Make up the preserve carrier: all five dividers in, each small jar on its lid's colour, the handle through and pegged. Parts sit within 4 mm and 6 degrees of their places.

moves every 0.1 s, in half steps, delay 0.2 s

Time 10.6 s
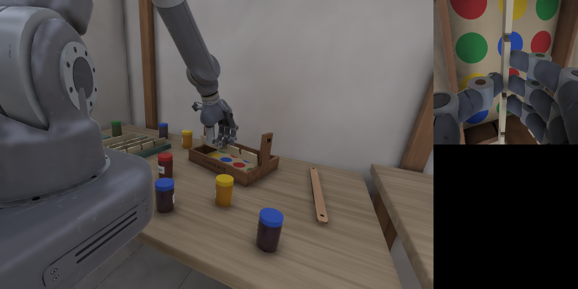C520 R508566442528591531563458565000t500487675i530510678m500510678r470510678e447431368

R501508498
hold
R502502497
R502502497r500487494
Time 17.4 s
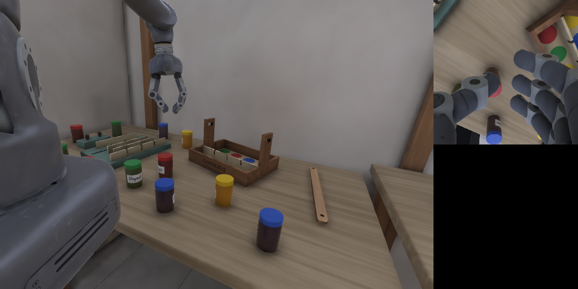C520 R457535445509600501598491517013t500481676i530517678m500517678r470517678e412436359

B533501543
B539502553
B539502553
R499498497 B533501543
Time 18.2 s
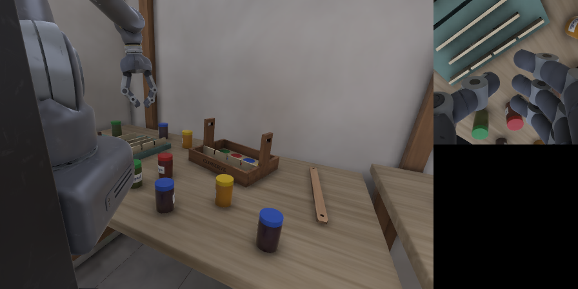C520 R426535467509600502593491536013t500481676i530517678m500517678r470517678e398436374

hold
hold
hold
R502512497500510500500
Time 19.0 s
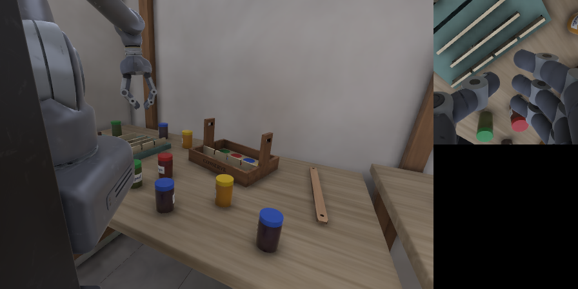C520 R425538467509600502595491529013t500481676i530517678m500517678r470517678e397438375

R502544494500532500500
R503544495502534501500
R503544495502534501500
R503544495500534500500
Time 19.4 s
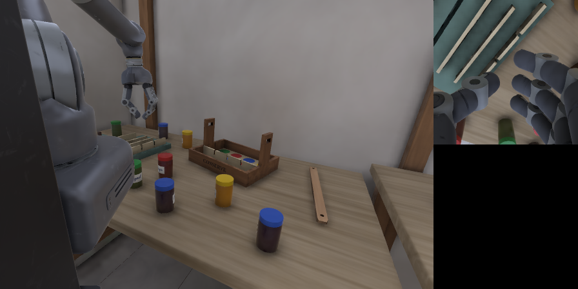C520 R425548466509600499599491505013t500481676i530517678m500517678r470517678e393443378

R503544495500532500500
R503544495501532498500
R503542495501534498500
R502544494500534500500
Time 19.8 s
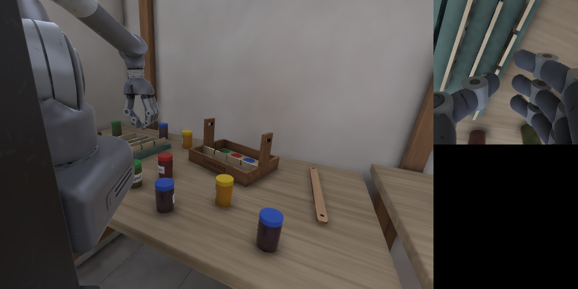C520 R426558465508600498597492479013t500481676i530517678m500517678r470517678e389449381

R502544494502532501500
R502538497502528501500
R501528498500522500500
R501516498500512500500
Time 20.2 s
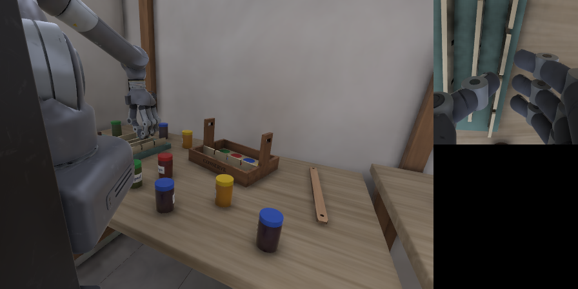C520 R427567463507600496589491455013t500481676i530517678m500517678r470517678e386456384

hold
R501500498
R500500500500500500500
hold
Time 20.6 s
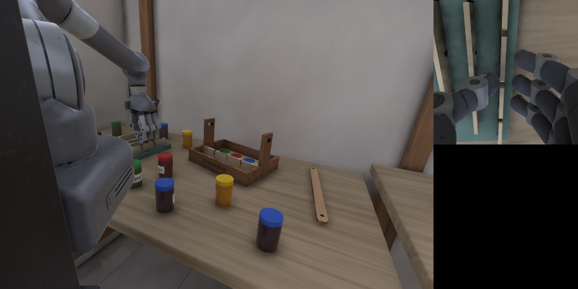C520 R427571463507600495583492445013t500481676i530517678m500517678r470517678e385459386

R497502501
R496506502
R496516502
R500524500
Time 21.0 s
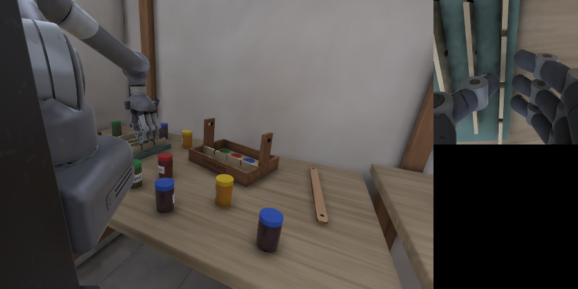C520 R427572463507600495583492445013t500481676i530517678m500517678r470517678e385460386

R500524500
R500518500e492516504
Re494510501
hold
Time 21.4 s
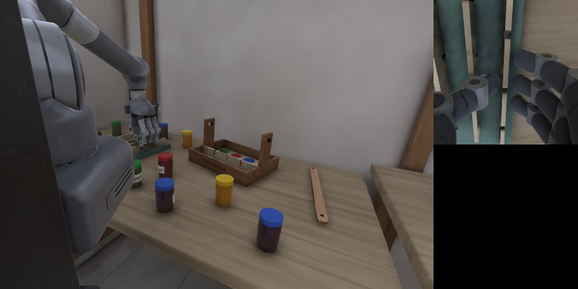C520 R426576463507600495583492445013t500481676i530517678m500517678r470517678e384462387

hold
hold
R502502501t500503500i500495500m500495500r500495500
R502502501500498500500t500504500
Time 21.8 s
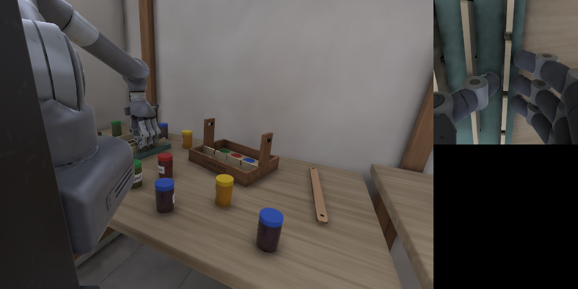C520 R426577463507600495583492445013t500481676i530517678m500517678r470517678e383463387

Rt500504500i500495500m500494500r500495500
R500500500t500504501i500494500m500494500r500494500
Rt500504501i500495500m500494500r500494500
Rt500501500i500498500m500499500r500498500
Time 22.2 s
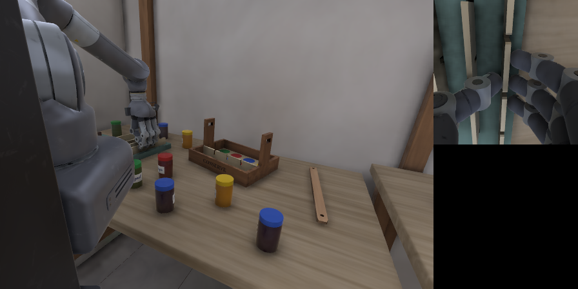C520 R426577463507600495584492446005t500484676i530513678m500512678r470513678e384463387

Rt500509496i500496498m500496498r500496498
R500498500t500518490i500492495m500491495r500492495
R500482500t500524487i500488494m500487494r500488494
R500460500500496500500
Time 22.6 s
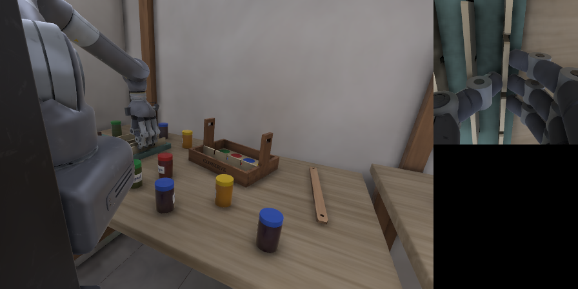C520 R426577463507600495584492446003t500485676i530511679m500511679r470510679e384463387

R503432499502486501500i500487495m500487495r500488495
R508408498504474505500
R520396499504468508500
R532394499502466508500
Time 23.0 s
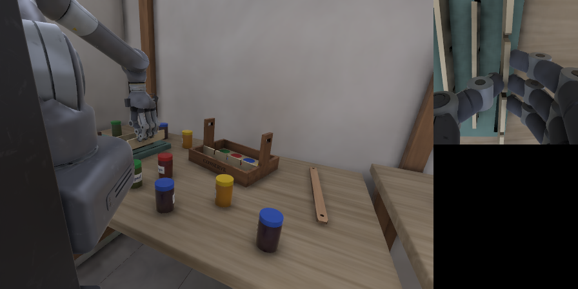C520 R427566464506600497588493453000t500487675i530510678m500510678r470510678e385458385

R546400499502466508500
R559408498502468508500
R573420498501468510500
R587432500499466509500
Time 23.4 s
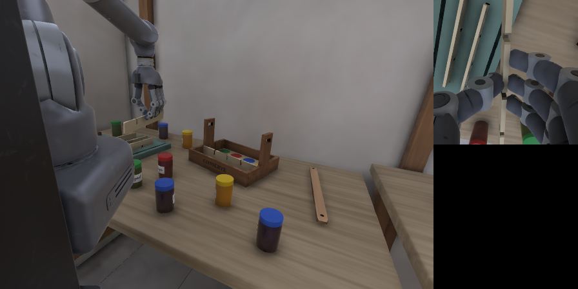C520 R433546463501600501597499474000t500487675i530510678m500510678r470510678e396441378

R597448502500466507500e570482513
R601460500500466507500e571492520
R606472499499466509500e576500526
R611482499499468509500e580508531
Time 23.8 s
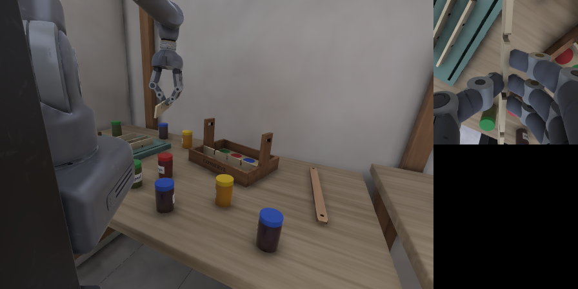C520 R451531463495600501600505499000t500487675i530510678m500510678r470510678e412433378

R611492499499468509500e581516534
R611498499499466509500e583526538
R611502499497466508500
R613506500497466508500
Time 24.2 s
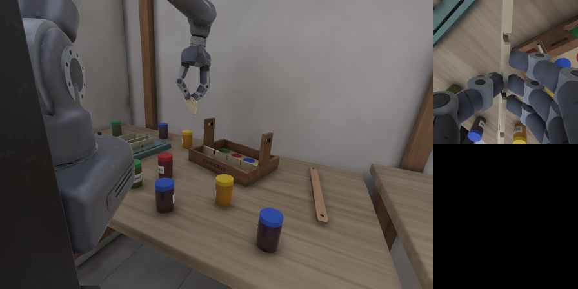C520 R478526463487599497595513528000t500487675i530510678m500510678r470510678e430435384

R611508499497466508500
R611510499497466508500
R608516500496466507500
R604526499496468507500
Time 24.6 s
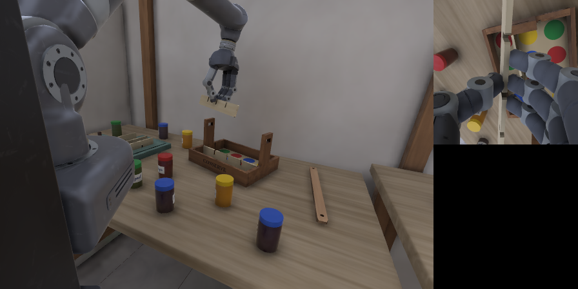C520 R503527462483598490584520551000t500487675i530510678m500510678r470510678e450444393

R582540499497472505500
R556554499498478503500
R525576502499488502500
R506596502500496500500
